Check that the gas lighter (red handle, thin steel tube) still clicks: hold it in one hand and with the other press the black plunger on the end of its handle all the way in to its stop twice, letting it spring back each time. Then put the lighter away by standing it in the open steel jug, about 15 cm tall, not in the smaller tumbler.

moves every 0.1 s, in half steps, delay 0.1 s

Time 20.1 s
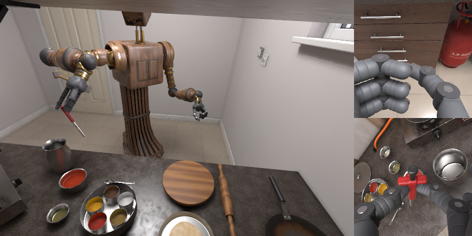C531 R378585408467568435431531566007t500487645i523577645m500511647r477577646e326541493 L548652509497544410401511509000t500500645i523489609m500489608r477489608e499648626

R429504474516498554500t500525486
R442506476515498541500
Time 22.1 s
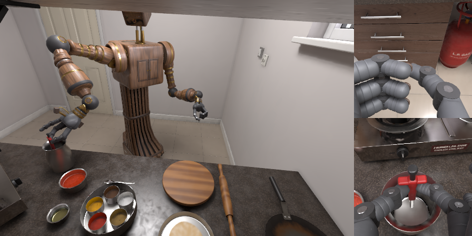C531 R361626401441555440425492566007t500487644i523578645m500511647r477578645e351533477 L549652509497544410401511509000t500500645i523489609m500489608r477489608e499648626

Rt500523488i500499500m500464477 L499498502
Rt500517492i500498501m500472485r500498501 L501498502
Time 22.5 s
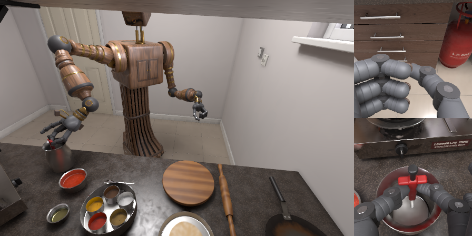C531 R361627402442555441425492566007t500487644i523577646m500511647r477577645e351533477 L548652509497544410401511509000t500500645i523489609m500489608r477489608e499648626

Rt500503499m500494498r500501500
Rt500500499i500502499m500500499r500502499
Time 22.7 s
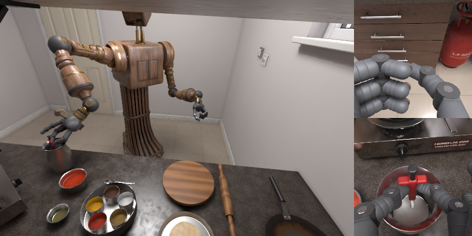C531 R361627401442555441425492566008t500486645i523575646m500512647r477576646e352533477 L549652509497544410401511508000t500500645i523489609m500489608r477489608e499648626

Rt500499499m500502499
Rt500497499m500502499
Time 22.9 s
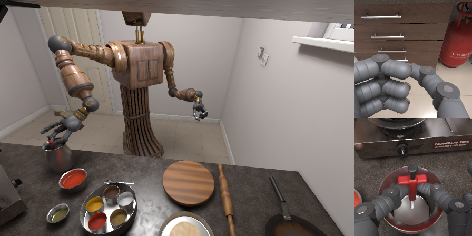C531 R361627401442555440425492566011t500485645i523576646m500513647r477577645e352533477 L549652509497544410401511508000t500500645i523489609m500489608r477489608e499648627

Rt500496500m500503500
Rt500487500i500511494m500513500r500512493
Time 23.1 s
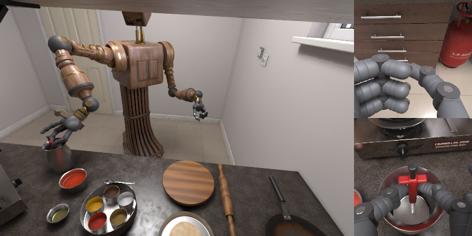C531 R361627401442555440425492566013t500484644i523577645m500515647r477578645e352533477 L549652509497544410401511508000t500500645i523489609m500489608r477489608e499648627

Rt500480500i500514493m500517500r500516491
Rt500479500i500518490m500513500r500517490
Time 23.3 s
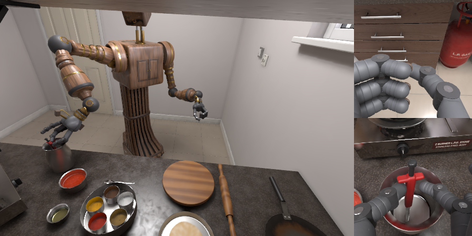C531 R362627401442555440425492566026t500478645i523582643m500521647r477583642e352533477 L549652509498544410401511508000t500500645i523489609m500489608r477489608e499648627

Rt500491500i500515490r500514490
Rt500499500i500511492m500502500r500509493
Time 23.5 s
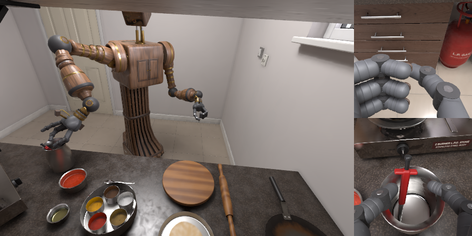C531 R362627401442555440425492566046t500465645i523594636m500529647r477594636e352533477 L549652509498544410401511508000t500500645i523489609m500489608r477489608e499648627

Rt500503500i500505496r500506495
R499500502t500503500i500504496
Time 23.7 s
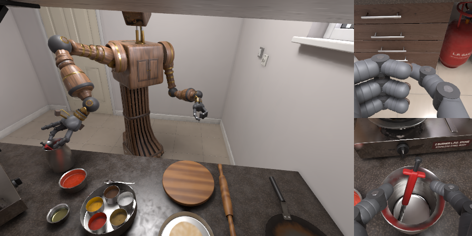C531 R362627401442555440425492566047t500465645i523599632m500530647r477600631e352533477 L549652509498544410401511508000t500500645i523489609m500489608r477489608e499648627

R502494506r500502498
R509490512i500502498
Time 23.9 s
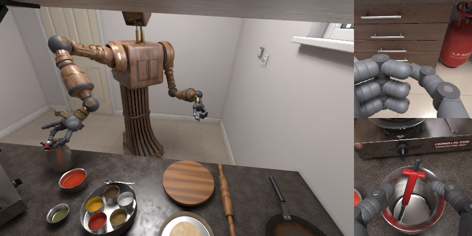C531 R361627402442555441425492566046t500467645i523600631m500530647r477601630e351533477 L548652509497544410401511509000t500500645i523489609m500489608r477489608e499648626

R523490525i500502498
R535492536
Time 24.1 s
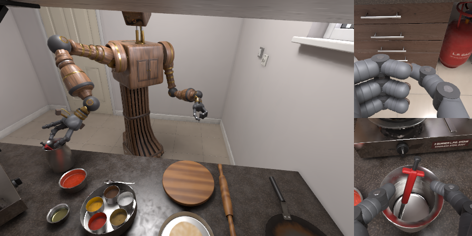C531 R363625403442555441425492566046t500467645i523599632m500530647r477602629e352532478 L548652509497544410401511509000t500500645i523489609m500489608r477489608e499648626

R543492544
R548488549
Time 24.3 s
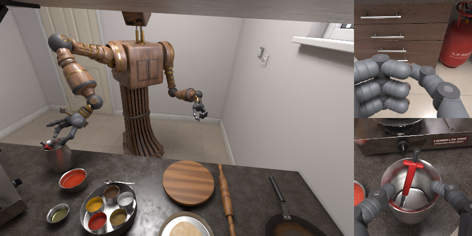C531 R367625408442555440425492566045t500467645i523598633m500530647r477602629e355529477 L548652509497544410401511509000t500500645i523489609m500489608r477489608e499648626

R548472549i500503498
R544454548
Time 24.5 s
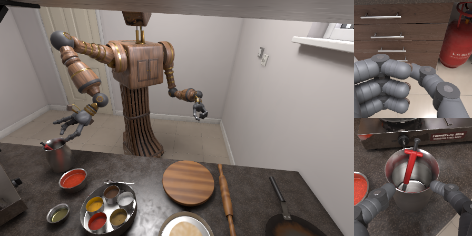C531 R373623413442555440425492566045t500467645i523598633m500530647r477602629e360525477 L549652509497545410401511508000t500500645i523489609m500489608r477489608e498648627

R534448541i500504496
R524456527 L500498500
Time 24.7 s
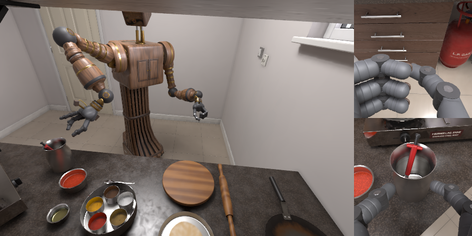C531 R378617419442555440425492566045t500467645i523600631m500530647r477602629e362520479 L548652510498544410401511508000t500500645i523489609m500489608r477489608e498648627

R511476510 L501500498
hold
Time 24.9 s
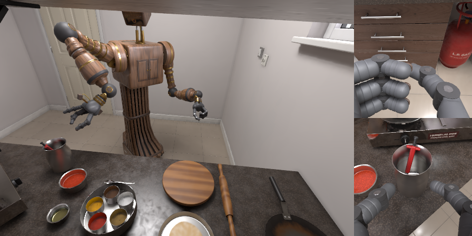C531 R380613421442555440425492566045t500467645i523602630m500530647r477602629e362517480 L549652510497544410401511509000t500500645i523489609m500489608r477489608e499648626

L499500498
hold
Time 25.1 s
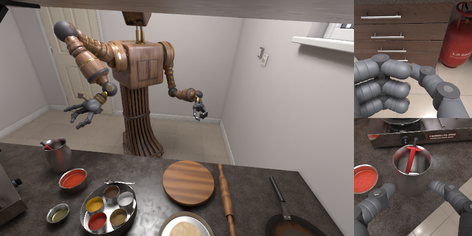C531 R380613420441555441425492566045t500467645i523602629m500530647r477602629e362517480 L549652509497544410401511509000t500500645i523489609m500489608r477489608e499648626

R499498502
R501498502
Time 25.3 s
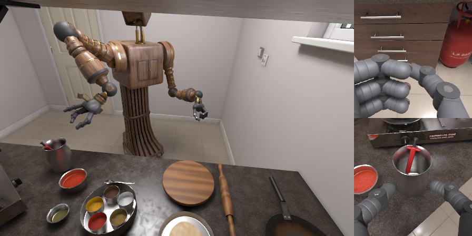C531 R380613421441555441425492566045t500467645i523602629m500530647r477602629e361518480 L549652509497544410401511509000t500500645i523489609m500489608r477489608e499648626

hold
hold
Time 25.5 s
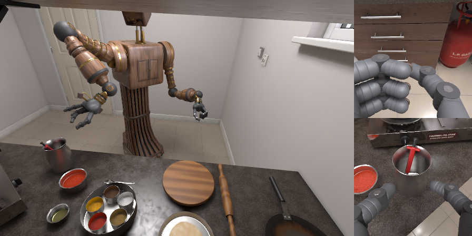C531 R380613421442555441425492566045t500467645i523602629m500530647r477602629e362517480 L549652509497544410401511509000t500500645i523489609m500489608r477489608e499648626

hold
hold
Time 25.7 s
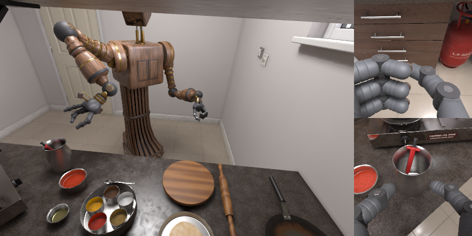C531 R380613421442555441425492566045t500467645i523602629m500530647r477602629e362517480 L549652509497544410401511509000t500500645i523489609m500489608r477489608e499648626

hold
hold
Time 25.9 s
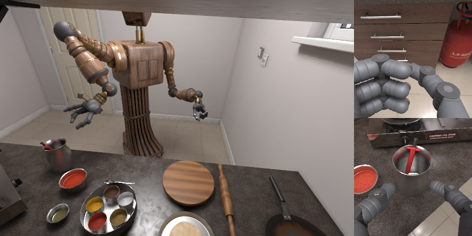C531 R380613421441555441425492566045t500467645i523602629m500530647r477602629e361517480 L548652509497544410401511509000t500500645i523489609m500489608r477489608e499648626

R500500500 L501498502
R504500499
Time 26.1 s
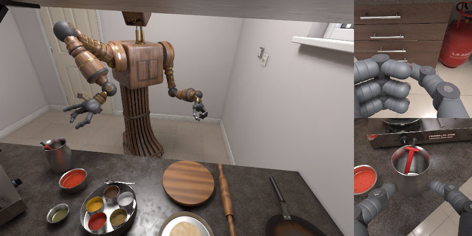C531 R380613421441555441425492566045t500467645i523602629m500530647r477602629e361517480 L548652509497544410401511509000t500500645i523489609m500489608r477489608e499648626

hold
L501500502
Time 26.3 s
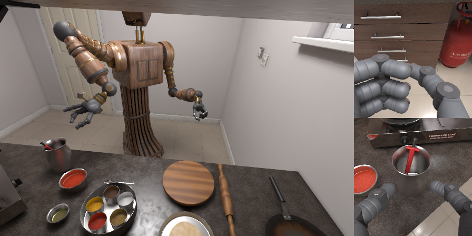C531 R380613421442555440425492566045t500467645i523602629m500530647r477602629e362517480 L549652509497544410401511508000t500500645i523489609m500489608r477489608e499648626

hold
hold
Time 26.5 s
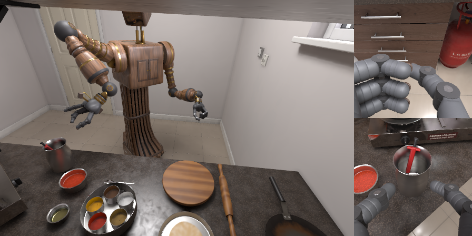C531 R380613421442555441425492566045t500467645i523602629m500530647r477602629e362517480 L549652509497544410401511508000t500500645i523489609m500489608r477489608e499648627

hold
L499500498
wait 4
R499498502
R498498501 L498498499
L499500498
hold
R498500501
hold
hold
hold
R502500499 L501500502
hold
R501498502
done
